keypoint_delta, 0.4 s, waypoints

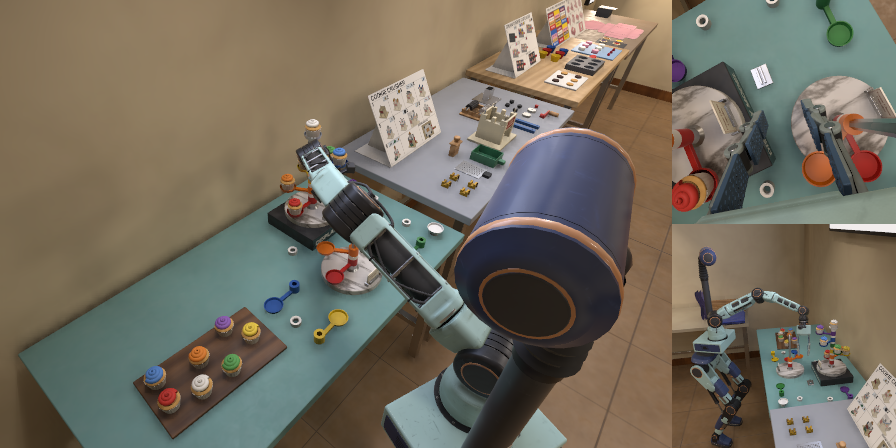R 57 831 1036, 35 90 26, 61 0 -79, 48. Base. Camera 996, 3 64 76, 100 -4 0

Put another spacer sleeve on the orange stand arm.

R638534568464500508492501537
